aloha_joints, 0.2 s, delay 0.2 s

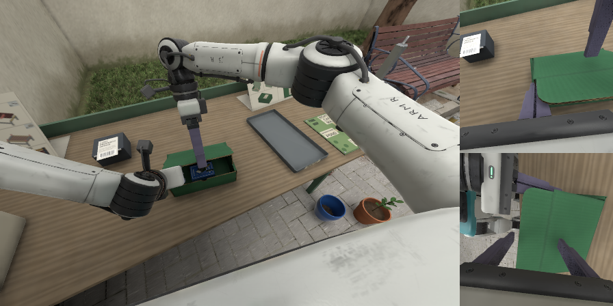R joints 95 3 -97 58 -66 100 -36, 462 -10 197, -35 -1 -94, 94 2 -35, 104. L joints 107 21 -131 128 -141 72 127, 468 106 124, 67 1 -75, 4 -100 1, 2. Torso joints 379. Base. Camera 144 -20 563, 62 -17 -77, -26 -96 0
[1.869, 0.372, -2.279, 2.238, -2.460, 1.263, 2.209, 0.01, 1.663, 0.056, -1.687, 1.006, -1.150, 1.743, -0.636, 0.81, 0.379, 0.000, 0.000, 0.000]

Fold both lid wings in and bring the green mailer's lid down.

[1.867, 0.374, -2.280, 2.243, -2.472, 1.269, 2.217, 0.14, 1.637, 0.044, -1.693, 1.010, -1.155, 1.719, -0.618, 0.81, 0.379, 0.000, 0.000, 0.000]
